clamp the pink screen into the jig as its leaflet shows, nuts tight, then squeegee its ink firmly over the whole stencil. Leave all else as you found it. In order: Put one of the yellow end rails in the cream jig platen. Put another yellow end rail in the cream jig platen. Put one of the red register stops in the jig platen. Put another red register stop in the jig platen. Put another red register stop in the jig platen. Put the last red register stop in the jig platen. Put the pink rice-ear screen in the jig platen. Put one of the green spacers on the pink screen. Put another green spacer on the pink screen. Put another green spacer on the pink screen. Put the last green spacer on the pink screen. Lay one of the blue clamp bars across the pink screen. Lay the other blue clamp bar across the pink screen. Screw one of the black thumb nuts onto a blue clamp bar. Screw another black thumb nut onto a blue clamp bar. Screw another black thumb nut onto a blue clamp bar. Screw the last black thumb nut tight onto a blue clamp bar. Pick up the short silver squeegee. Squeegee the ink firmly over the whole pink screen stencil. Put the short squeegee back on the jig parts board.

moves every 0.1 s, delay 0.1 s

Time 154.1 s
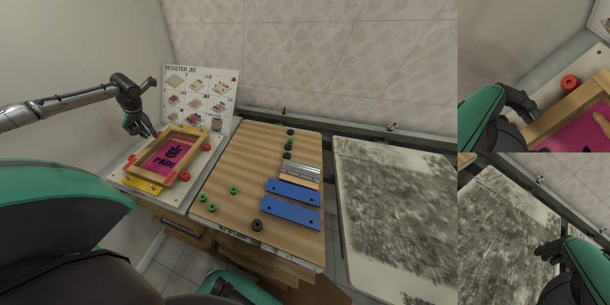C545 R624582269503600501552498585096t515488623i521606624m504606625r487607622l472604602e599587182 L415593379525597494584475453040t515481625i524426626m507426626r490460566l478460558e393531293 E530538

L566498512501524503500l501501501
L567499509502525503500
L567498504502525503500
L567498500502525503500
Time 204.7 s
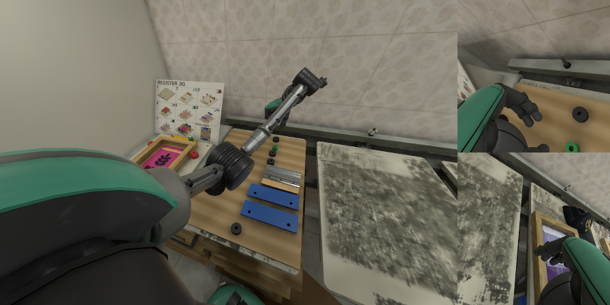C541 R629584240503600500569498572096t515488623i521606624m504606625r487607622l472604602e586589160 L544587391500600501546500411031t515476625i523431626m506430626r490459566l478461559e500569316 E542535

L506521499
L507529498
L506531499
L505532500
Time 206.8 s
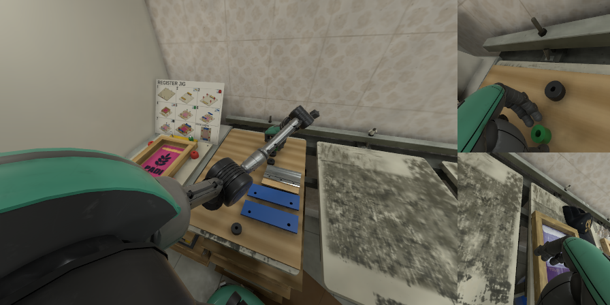C541 R630584240503600500569498572096t515488623i521606624m504606625r487607622l472604602e586589160 L546615389500600500545500411031t515476625i523431626m506430626r490459566l478461559e498578310 E542535

hold
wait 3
L504502501
hold
hold
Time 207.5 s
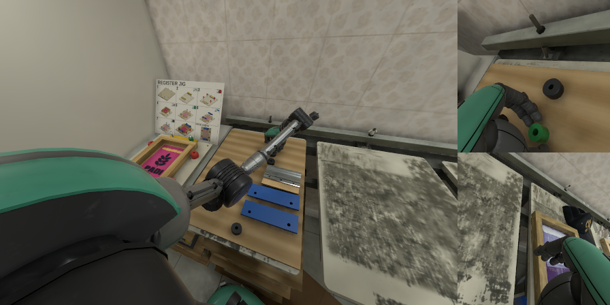C541 R630584240503600500569498572096t515488623i521606624m504606625r487607622l472604602e586589160 L546617389500600500545500411031t515476625i523431626m506430626r490459566l478461559e498579310 E542535

hold
Lt500494500i500506500m500506500
hold
Lt500494500i500506500m500506500
Lt500495500i500506500m500506500
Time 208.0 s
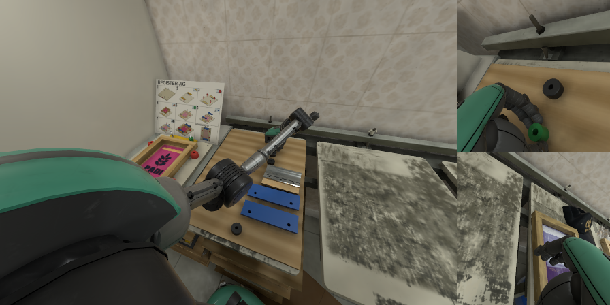C541 R630584240503600500569498572096t515488623i521606624m504606625r487607622l472604602e586589160 L547616389500600500545500411021t515471625i524436626m506435626r490459566l478461559e498578310 E542535

Lt500500499i500504500m500501500
Lt501492497i500503498m500503498r500500499
Lt502485496i499505498m499505497r500500497l501499498
Lt502480494i499507497m499508496
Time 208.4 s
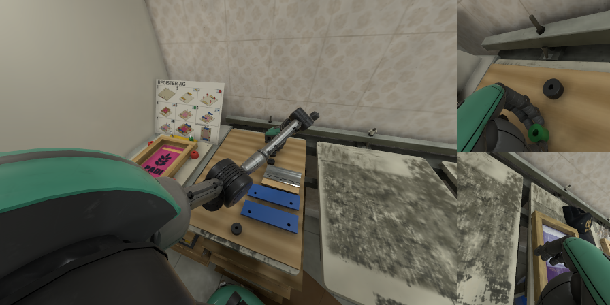C541 R630584240503600500569498572096t515488623i521606624m504606625r487607622l472604602e586589160 L547616389500600500545500411018t515470624i524438625m507437625r490459565l479461559e498578310 E542535

L504496502t502482495r500500497l501499497
L503483501i498509497m500508497r500500497
L502469502l500500498
L499460502r500500497l500500498
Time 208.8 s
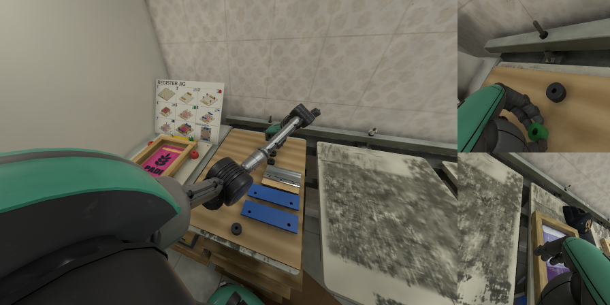C541 R630584240503600500569498572096t515488623i521606624m504606625r487607622l472604602e586589160 L547611389500600500545500411016t515468624i524438625m506438625r490459562l479460556e499578310 E542535

L489460504500499500500
L472466508500498500500r500499497l500499498
R502502501500500500500 L454480512499496500500
L443492515499495500500r500499498l500499498e450518512
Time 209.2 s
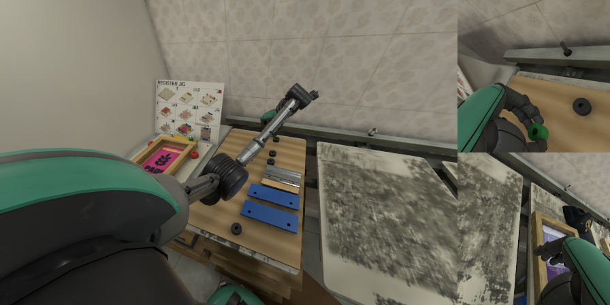C541 R629584240503600500569498572096t515488623i521606624m504606625r487607622l472604602e586589160 L538596391500600501547500412016t515469624i524438625m506438625r490459559l478460553e496576314 E542535

L438500516499495501500
L437502516500495501500t501484495r500499498l500499498
L437501516500495501500
L437502516500495501500
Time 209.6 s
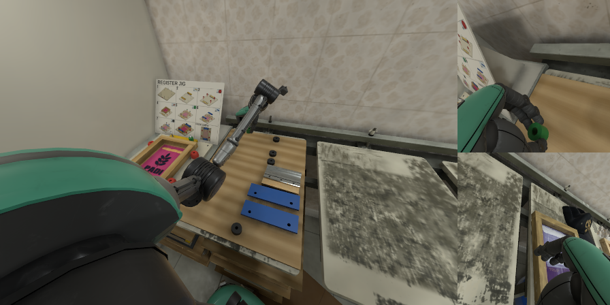C541 R630584240504600500569497572096t515488623i521606624m504606625r487607622l472604602e586589160 L513594398500600500553500415016t515468624i524438625m506438625r490458556l478458551e481581317 E542535

L437502516500495500500
L437502516500495500500
L437501516500495501500
L437502516499495501500
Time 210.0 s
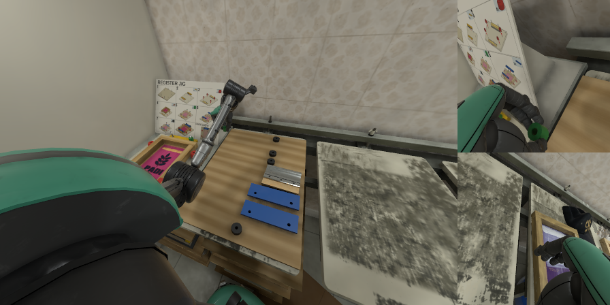C541 R630584240504600500569497572096t515488623i521606624m504606625r487607622l472604602e586589160 L486594405501600500559500419016t515468624i524438625m506438625r490458556l478458551e467584318 E542535

L437502515499495501500e458496500
L437502516500495501500e459494500
L437501516500494500500e463492500
L437501516500494500500e467490500
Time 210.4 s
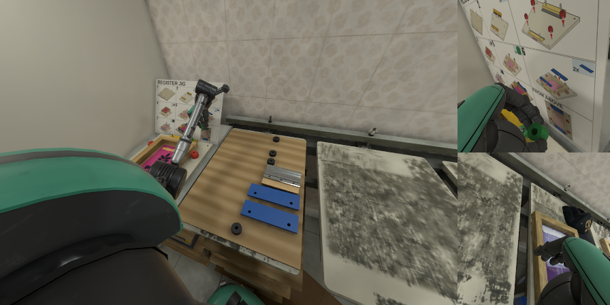C541 R630584240503600500569497572096t515488623i521606624m504606625r487607622l472604602e586589160 L460594412500600500564500423016t515468624i524438625m506438625r490458556l478458551e454582319 E542535

L437501515500495501500e469487501
L437501515500495501500
L438501515500495501500
L441502514500495500500
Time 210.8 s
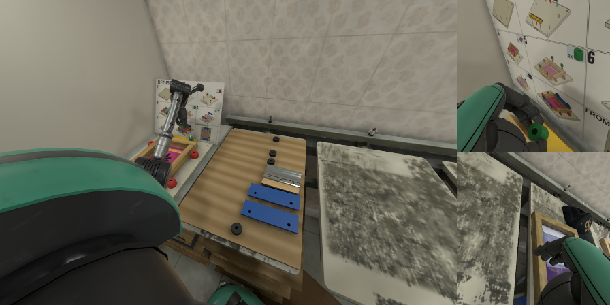C541 R630584240504600500569497572096t515488623i521606624m504606625r487607622l472604602e586589160 L433594418500600499570499429016t515468624i524438625m506438625r490458556l478458551e444578321 E542535

L454508511501496501500
L472516507501498501500
L489519503
L498511500
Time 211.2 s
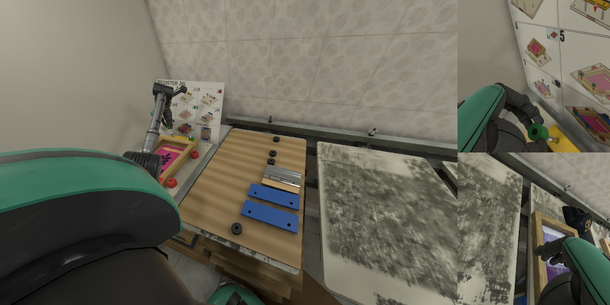C541 R630584240504600500569497572096t515488623i521606624m504606625r487607622l472604602e586589160 L416598423500600500573500432016t515468624i524438625m506438625r490458556l478458551e439573322 E542535

L502504499
hold
hold
hold
hold
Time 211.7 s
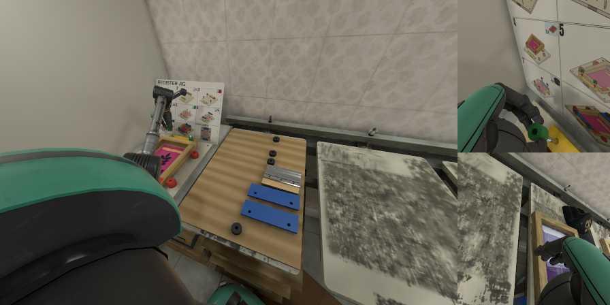C541 R630584240504600500569497572096t515488623i521606624m504606625r487607622l472604602e586589160 L416600423500600500573500432016t515468624i524438625m506438625r490458556l478458551e439574322 E542535

L502500499
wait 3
L502501498
L503503497
L504504497
L504504499
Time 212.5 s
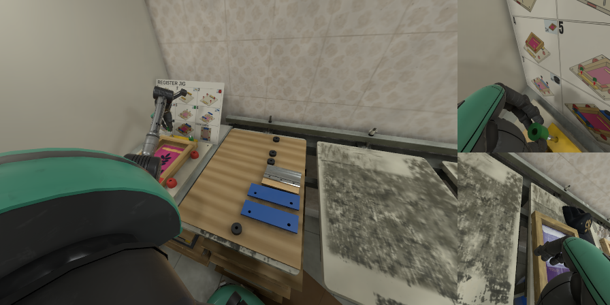C541 R630584240504600500569497572096t515488623i521606624m504606625r487607622l472604602e586589160 L416600422500600500573500432016t515468624i524438625m506438625r490458556l478458551e439574321 E542535

L503504500
L502505500
L501506499
L501507499
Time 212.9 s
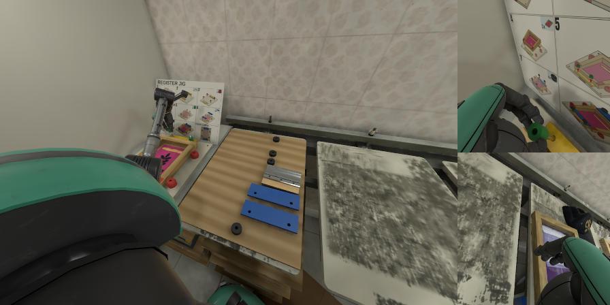C541 R630584240504600500569497572096t515488623i521606624m504606625r487607622l472604602e586589160 L416602422500600500573500432016t515468624i524438625m506438625r490458556l478458551e439575321 E542535

L502507499
L502507499
L502507499
L502507499
